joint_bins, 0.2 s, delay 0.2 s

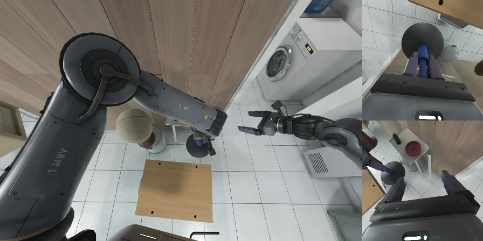R joints 81 71 -88 108 -43 14 -112, 529 -246 189, 34 62 -71, 88 -47 0, 94. L joints 115 -10 -131 97 -43 20 -152, 418 -53 101, 0 0 -100, -21 98 0, 27. Torso joints 743. Base. Head 12 64. Camera 220 12 715, 43 9 -90, 20 -98 0

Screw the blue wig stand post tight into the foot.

128 128 128 128 128 128 128 255 128 128 128 128 128 128 127 102 128 128 128 128 128 128
